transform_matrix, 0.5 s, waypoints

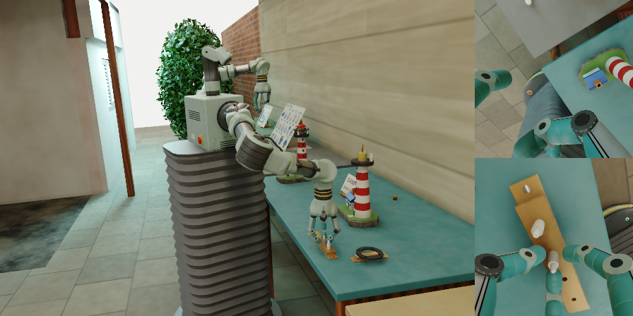R 182 -544 37, 0 0 -100, -40 92 0, 21, tips 0 -18 147, 17 9 146, -16 10 147. L 473 400 387, -1 0 -100, 96 -28 -1, 76, tips 0 -26 104, 49 -28 147, -49 -28 146. Base. Camera -572 -1572 643, 39 89 -23, 91 -41 -7
right matrix: -0.918 -0.398 0.000 0.182 -0.398 0.918 0.000 -0.544 0.001 0.000 -1.000 0.037; gripper: 0.021; thumb: 0.000 -0.018 0.147; index: 0.017 0.009 0.146; middle: -0.016 0.010 0.147
left matrix: 0.282 0.959 -0.006 0.473 0.959 -0.282 0.000 0.400 -0.002 -0.006 -1.000 0.387; gripper: 0.076; thumb: 0.000 -0.026 0.104; index: 0.049 -0.028 0.147; middle: -0.049 -0.028 0.146
base: 0.000 0.000 0.000

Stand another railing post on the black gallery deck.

right matrix: -0.917 -0.398 0.000 0.183 -0.398 0.917 0.000 -0.544 0.001 0.000 -1.000 0.037; gripper: 0.000; thumb: 0.000 -0.009 0.147; index: 0.009 0.006 0.146; middle: -0.007 0.004 0.147
left matrix: 0.283 0.959 -0.006 0.473 0.959 -0.283 -0.001 0.400 -0.002 -0.005 -1.000 0.387; index: 0.049 -0.027 0.147
